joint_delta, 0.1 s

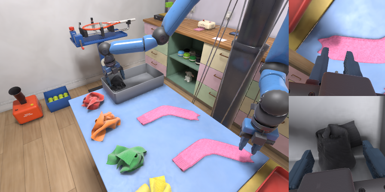R joints 24 30 59 -4 -97 -115, 527 -436 59, -16 0 -99, 99 0 -16, 92. L joints 22 -10 115 0 -104 8, 347 321 77, 0 0 -100, 50 -87 0, 31. Torso joints 757. Base. Camera 850 402 607, -42 -66 -62, -83 56 -3

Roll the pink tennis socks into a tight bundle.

R504482566512478495500 B500500500
